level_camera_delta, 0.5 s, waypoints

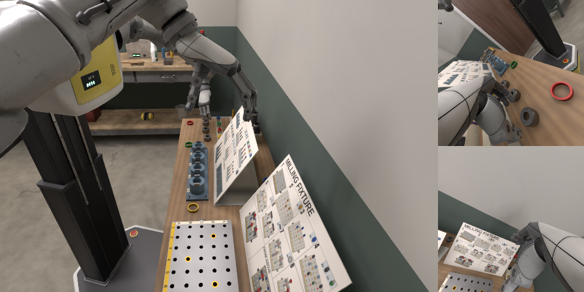R 0 215 474, 0 100 0, 97 0 -24, 104, tips 9 -10 133, 25 112 135, 7 113 135, -11 113 131. L -69 671 1352, 25 97 -2, 12 -1 99, 55, tips 13 -15 134, 25 -86 136, 7 -86 136, -11 -85 132. Base. Camera 735, 0 55 84, 100 0 0

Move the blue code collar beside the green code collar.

R501500500500500500500 L634387405498507503502t500501500i500498500m500498500r500496500 B500500500
